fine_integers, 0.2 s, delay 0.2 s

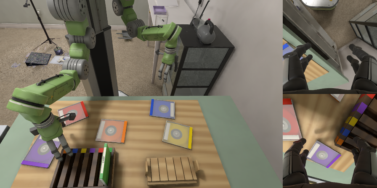R 301 -519 80, 0 0 -100, 92 -38 0, 126, tips 18 -71 146, 18 71 147, -18 72 147, -18 -72 147. L 423 119 85, 10 1 -99, 0 100 1, 100, tips 18 59 147, 18 -58 147, -18 -59 147, -18 59 147. Base. Camera 697 -535 662, -39 54 -75, 79 61 4
30067,-51912,8001,-26100,-17446,28,12608,1821,-7109,14645,1842,7100,14658,-1842,7187,14694,-1842,-7194,14672,42315,11882,8531,32,30370,105,10048,1824,5860,14683,1842,-5788,14684,-1842,-5882,14696,-1842,5870,14651,0,0,0

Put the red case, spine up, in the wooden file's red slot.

30207,-52077,7899,-26087,-17423,4,12610,1822,-7153,14645,1842,7126,14680,-1842,7181,14700,-1842,-7199,14667,42458,11709,8489,32,30372,114,10091,1825,5875,14679,1842,-5784,14677,-1842,-5858,14698,-1842,5836,14656,-1445,1759,0
